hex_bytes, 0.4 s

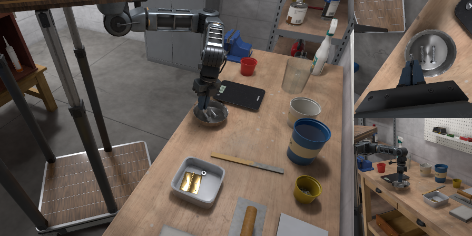R 96 660 809, -11 99 -1, 90 10 41, 8. Camera 1628, -1 67 74, 100 1 0

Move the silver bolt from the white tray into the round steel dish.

80C8088128008007FEFFF
